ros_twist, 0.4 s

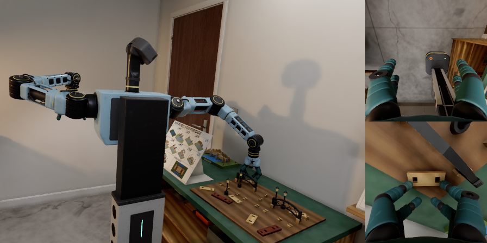R -127 -659 39, 12 -13 -98, 76 65 0, 50, tips 18 -33 131, 19 34 131, -19 17 128, -19 -17 128. L 449 208 280, 0 0 -100, 0 -100 0, 112, tips 19 66 131, 19 -66 131, -19 -66 131, -19 66 131. Base. Camera -1062 388 567, 84 -51 -18, -50 -86 9

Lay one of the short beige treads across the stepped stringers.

right_twist: {linear: {x: 0.163, y: -0.018, z: 0.108}, angular: {x: 0.00, y: 0.01, z: 0.34}}
right_gripper: {position: 0.035}
right_thumb: {thumb_x: 0.000, thumb_y: 0.000, thumb_z: 0.000}
right_index: {index_x: 0.000, index_y: 0.000, index_z: 0.000}
right_middle: {middle_x: 0.000, middle_y: 0.000, middle_z: 0.000}
right_ring: {ring_x: 0.000, ring_y: 0.000, ring_z: 0.000}
left_twist: {linear: {x: -0.001, y: 0.000, z: 0.000}, angular: {x: 0.00, y: 0.00, z: 0.00}}
left_gripper: {position: 0.112}
left_thumb: {thumb_x: 0.000, thumb_y: 0.000, thumb_z: 0.000}
left_index: {index_x: 0.000, index_y: 0.000, index_z: 0.000}
left_middle: {middle_x: 0.000, middle_y: 0.000, middle_z: 0.000}
left_ring: {ring_x: 0.000, ring_y: 0.000, ring_z: 0.000}
cmd_vel: {linear: {x: 0.000, y: 0.000}, angular: {z: 0.000}}
